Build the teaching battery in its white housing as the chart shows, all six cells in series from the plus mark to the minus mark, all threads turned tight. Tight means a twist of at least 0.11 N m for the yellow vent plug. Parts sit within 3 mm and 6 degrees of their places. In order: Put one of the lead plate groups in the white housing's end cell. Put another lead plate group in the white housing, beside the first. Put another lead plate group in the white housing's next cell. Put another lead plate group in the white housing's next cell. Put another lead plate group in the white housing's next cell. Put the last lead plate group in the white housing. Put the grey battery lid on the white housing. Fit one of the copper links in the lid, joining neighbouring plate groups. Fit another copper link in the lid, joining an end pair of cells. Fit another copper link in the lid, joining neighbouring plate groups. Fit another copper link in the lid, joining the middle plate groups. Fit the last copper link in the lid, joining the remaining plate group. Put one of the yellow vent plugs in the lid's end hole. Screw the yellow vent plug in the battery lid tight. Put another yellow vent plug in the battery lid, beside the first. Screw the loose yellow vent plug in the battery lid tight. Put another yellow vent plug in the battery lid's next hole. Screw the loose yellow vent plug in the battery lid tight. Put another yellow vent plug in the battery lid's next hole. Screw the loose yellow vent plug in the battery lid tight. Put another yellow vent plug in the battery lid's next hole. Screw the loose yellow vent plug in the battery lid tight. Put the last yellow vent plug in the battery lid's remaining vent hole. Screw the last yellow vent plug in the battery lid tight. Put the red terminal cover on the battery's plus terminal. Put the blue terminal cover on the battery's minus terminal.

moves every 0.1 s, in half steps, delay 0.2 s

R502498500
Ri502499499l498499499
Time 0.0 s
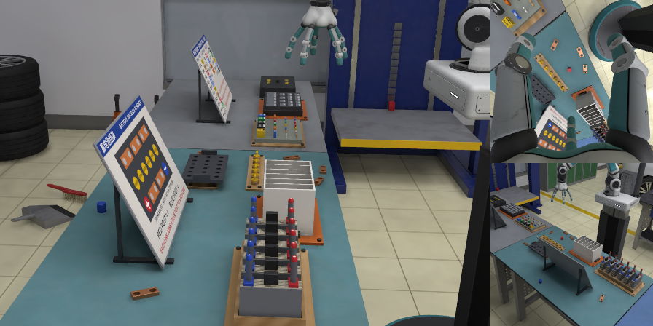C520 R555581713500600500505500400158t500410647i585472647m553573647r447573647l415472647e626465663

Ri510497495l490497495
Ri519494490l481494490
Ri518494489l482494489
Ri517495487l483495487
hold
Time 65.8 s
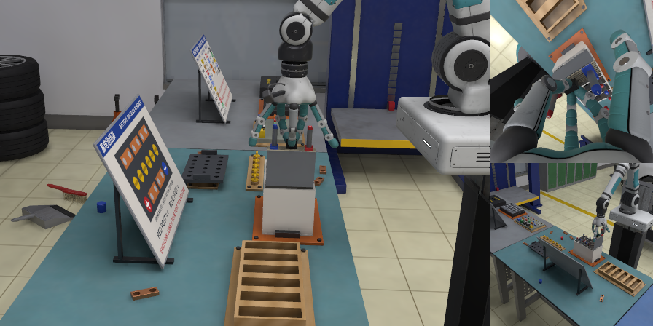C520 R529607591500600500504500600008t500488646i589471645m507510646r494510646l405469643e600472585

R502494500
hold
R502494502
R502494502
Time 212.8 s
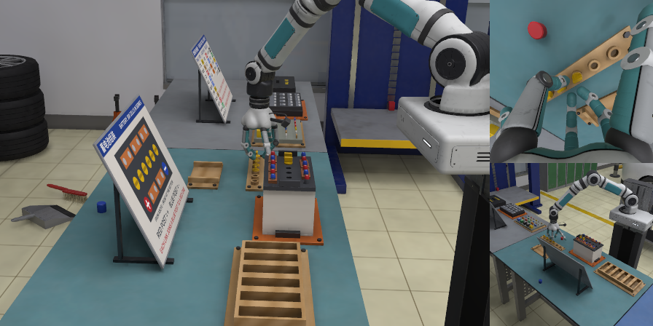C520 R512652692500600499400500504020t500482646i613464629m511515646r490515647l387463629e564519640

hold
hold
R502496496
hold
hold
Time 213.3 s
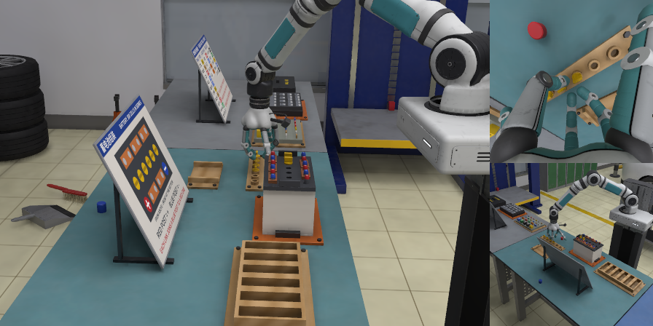C520 R512652692500600500400500504020t500482646i613464629m511515646r490515647l387463629e564519640

R500500496
R494514490
R490528486500502500500
R492532488
R498528492
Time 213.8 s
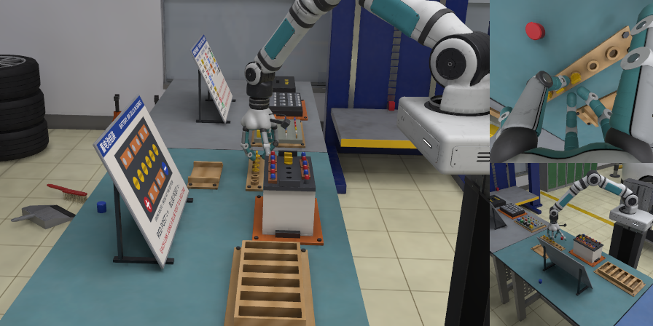C520 R511654691500600500400500504020t500482646i613464629m511515646r490515647l387463629e563521640

R500516496
R502504498
hold
hold
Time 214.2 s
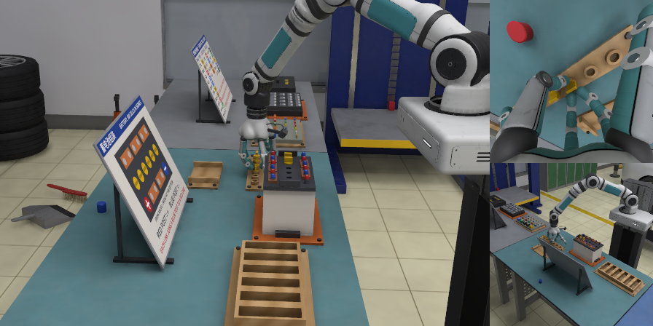C520 R510660690500600500400500505020t500482646i613464629m511515646r490515647l387463629e561524640

Rt500509500i504498495m496495500r503494500
Rt500514497m494492497r505492497
Rt500515495i504498495m494491496r506491496
Rt500514493i505499495m493490494r507490494
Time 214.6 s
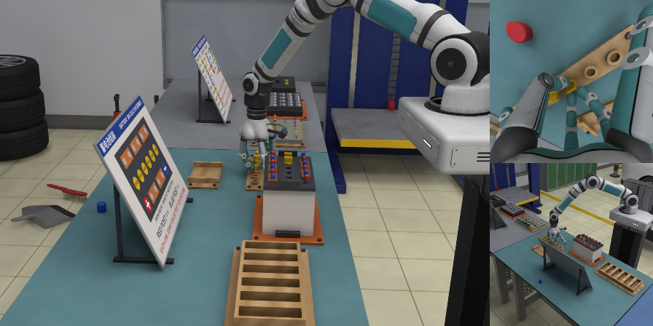C520 R510660690500600500400500505009t500490646i614463628m508511646r492511646l387463629e561524640

Rt500519489m492489492r508489492
Rt500519488
Ri501499499
Rm493488492
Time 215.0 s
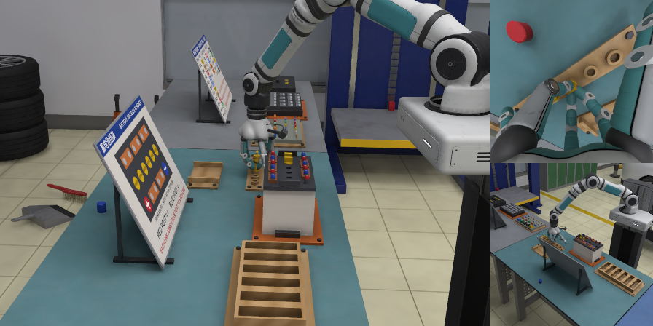C520 R510660690500600500400500505004t500494645i618462624m506510646r493510646l387463629e561524640

hold
Ri499500501r507488492
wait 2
R502474498
R504448492500496500500
R509430468500480500500
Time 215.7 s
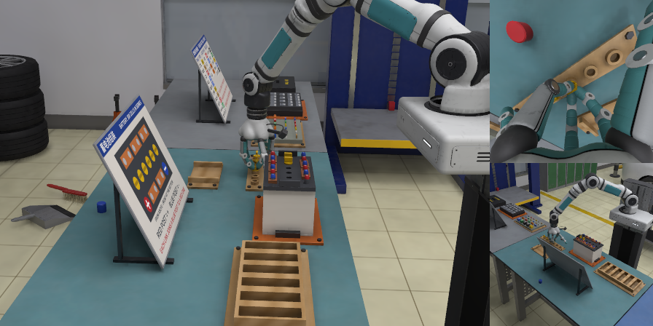C520 R510659690500600499400500505004t500494645i617462625m506510646r493510646l387463629e562523640

R516424442500462500500
R520424427500452500500
R523426417500446500500
R525428413500442500500
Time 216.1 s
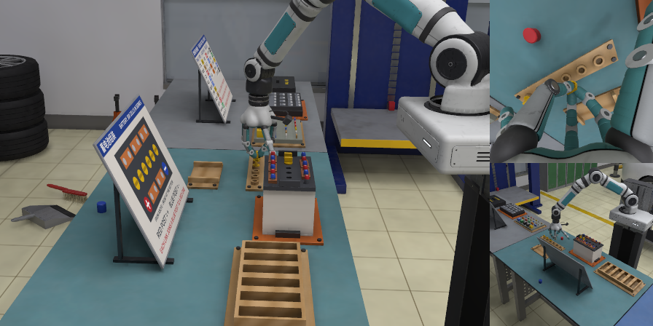C520 R512644681500600500401500486004t500494645i617462625m506510646r493510646l387463629e566507632

R525428413500440500500
R525430411498440498500
R525432409498442498500
R527440407498440500500
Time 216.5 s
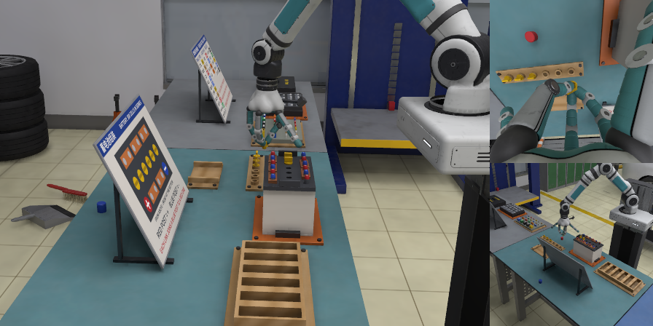C520 R517629663499600501417500445004t500494645i617462625m506510646r493510646l387463629e575491618

R527448403498438500500
R529462397498440498500
R529476393500440498500
R529488393500442500500
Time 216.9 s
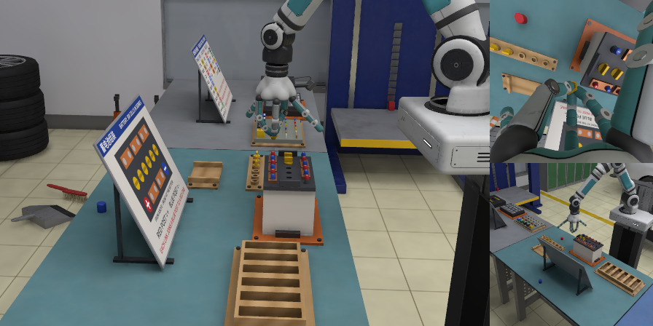C520 R523617642499600500450500414004t500494645i617462625m506510646r493510646l387463629e585480604

R529500397498446500500
R522524427498460500500
R513546458498476500500
R504552484
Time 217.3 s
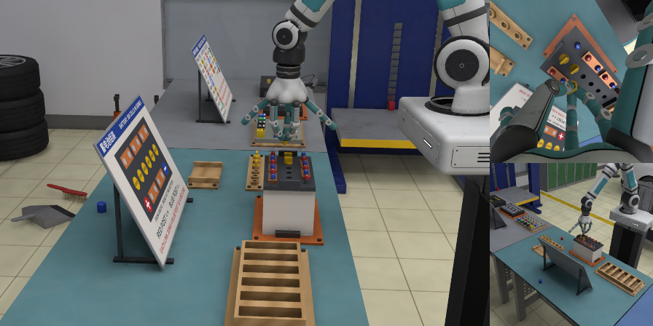C520 R529615619500600501489501401004t500494645i617462625m506510646r493510646l387463629e590476595

R502544496
R502524500498500500500
hold
R502498502500500500500
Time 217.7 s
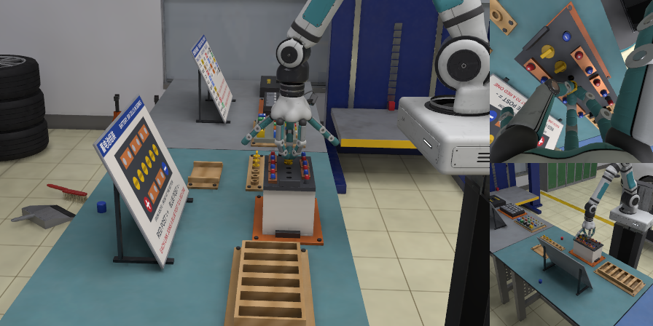C520 R530626616500600500496500400004t500494645i617462625m506510646r493510646l387463629e584479597

hold
R502500500
hold
R504504502
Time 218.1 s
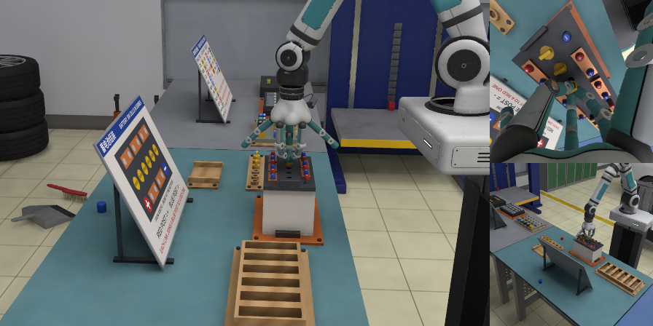C520 R530626616500600500497500400004t500494645i617462625m506510646r493510646l387463629e583479597

R504508504
R502512504
R502512502500508500500
R502506500500544500500
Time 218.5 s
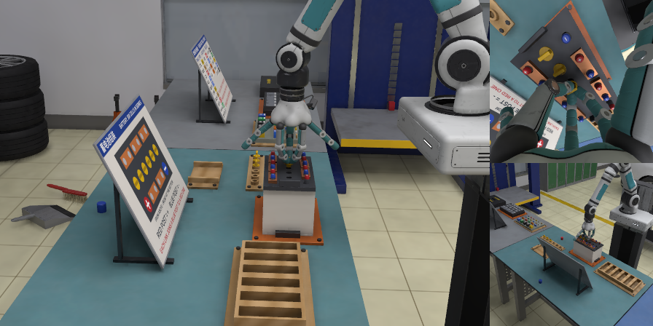C520 R530627616500600500497500400004t500494645i617462625m506510646r493510646l387463629e582480597

R502500498500580500500
R502500498500598500500
R502500498500602500500
R502500498500602500500
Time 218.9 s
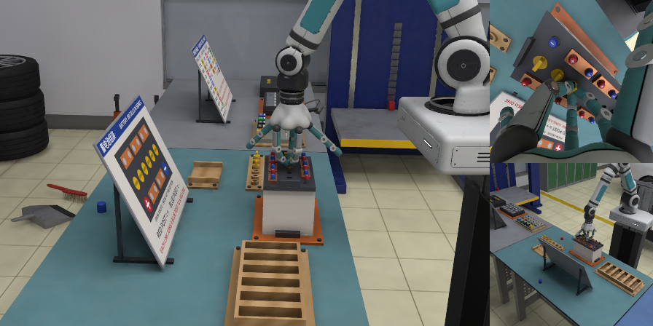C520 R530629616500600500457500410004t500494645i617462625m507510646r494511646l387463629e581480598

R500500498500602500500
R500500498500602500500
R500500498500602500500
R500500500500600500500
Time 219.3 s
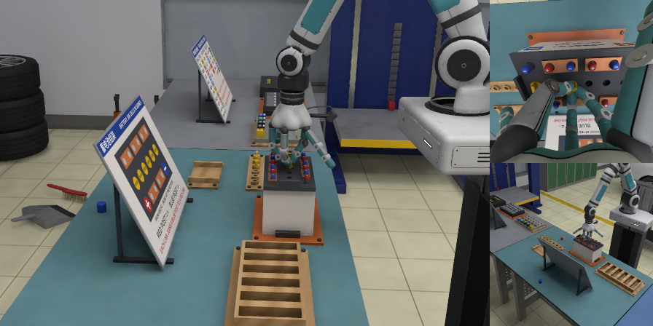C520 R530629616500600500406500466004t500494645i617462625m507510646r494511646l387463629e581480598

R500500500500600500500
R500500500500602500500
R500500500500602500500
R500500500500602500500
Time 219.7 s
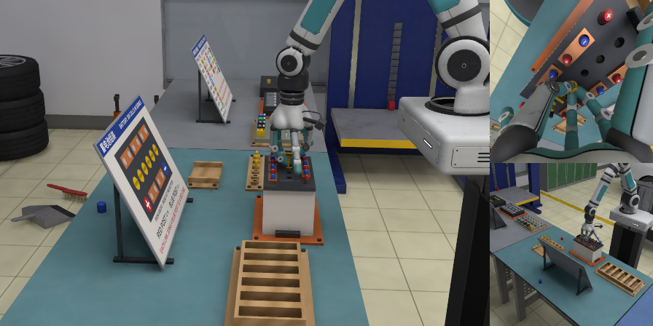C520 R530629615500600500409500541004t500494645i617462625m507510646r494511646l387463629e581480597

R500500502500602500500
R500500502500602500500
R500500502500602500500
R502500502500602502500
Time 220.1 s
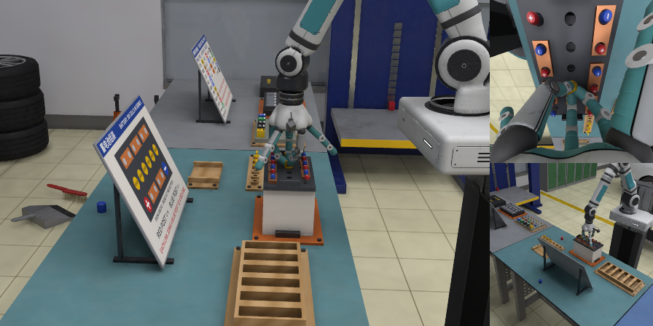C520 R529629615500600500463500593004t500494645i617462625m507510646r494511646l387463629e581480597

R502500502500600502500
R502500502500600500500
R502500502500602500500
R502500502500602500500
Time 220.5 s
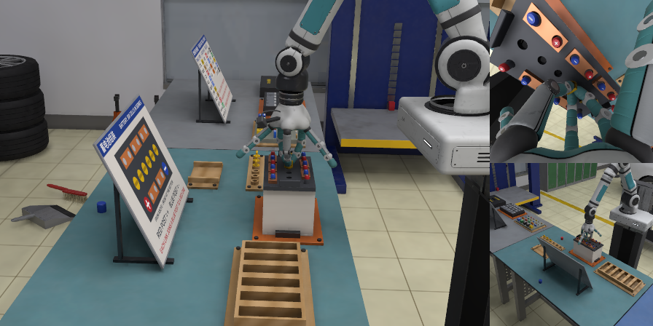C520 R529629615500600500538500593004t500494645i617462625m507510646r494511646l387463629e581480597

R504500502500604500500
R504500502500606500500
R504500502500606500500
R504500502500600500500
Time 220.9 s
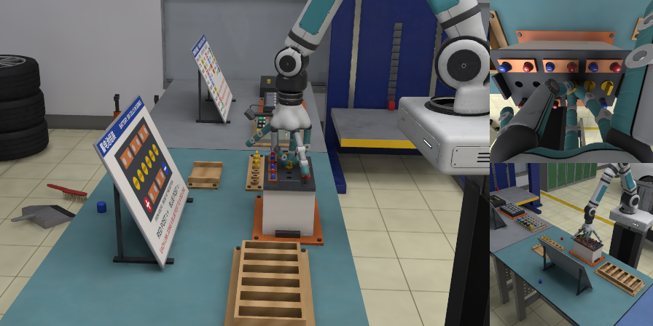C520 R529629616500600500592500538004t500494645i617462625m507510646r494511646l387463629e581480598

R504500500500562500500
hold
R502500500500502500500
hold
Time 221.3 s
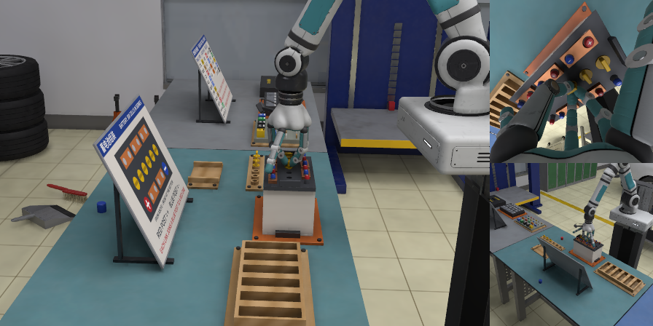C520 R529629616500600500598500482004t500494645i617462625m507510646r494511646l387463629e580480598

Rt500513491m494491494r505491494
R504498500t500505497m498497498r502497498
Rt500499500m500501500r499500500
R502498500r500501500
Rm500501500r499501500
Rt500500499m501501500
R502496500t500498499m502502499r498502499
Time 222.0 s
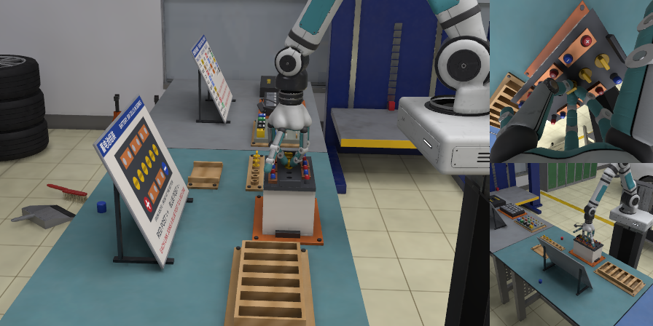C520 R529629616501600500598499482008t500492646i617462625m508512646r493512646l387463629e581480598

R502490500t500492500i499501501m503503500r497504500
R502484500500494500500t500491500i497501503r496504500
R502484502500458500500t500494501i497501503m501501501r498502501
R502486502500418500500r499499501
R502490500500402500500i498501502
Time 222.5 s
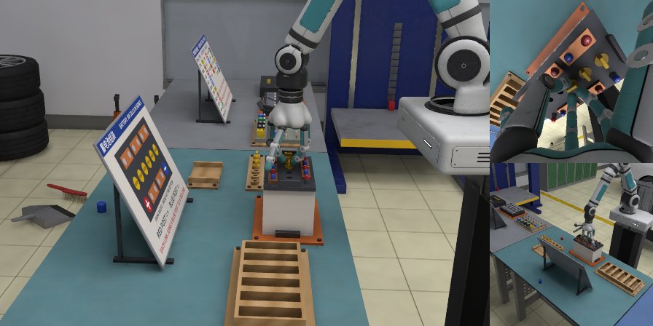C520 R529627616501600500599500488019t500484646i615462627m510514646r490516646l387463629e583479597

R502496500500400500500
R502498500498398500500
R502498502498398500500
R502498502500398500500
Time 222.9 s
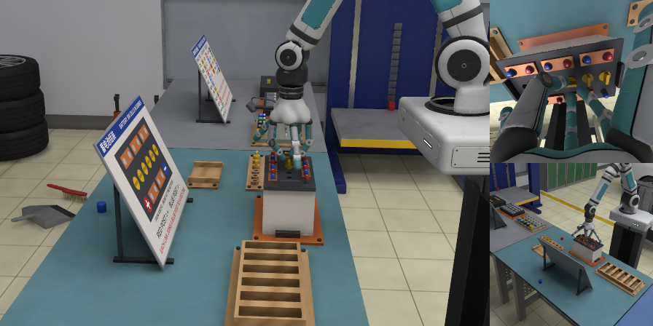C520 R529626616500600501582499558019t500483646i613463629m510514647r489515647l387463629e584479597

R502500500500398502500
R502500500500398500500
R502498500500398500500
R502498500500398500500
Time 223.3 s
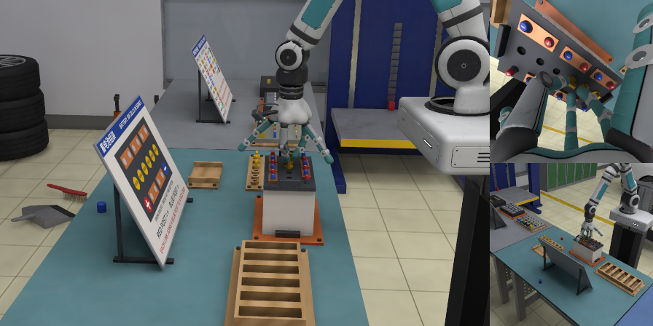C520 R529626616500600500518500598019t500483646i613463629m510514647r489514647l387463629e584479597

R502498500500400500500
R502500500500400500500
R502500500500398500500
R504498502500398500500
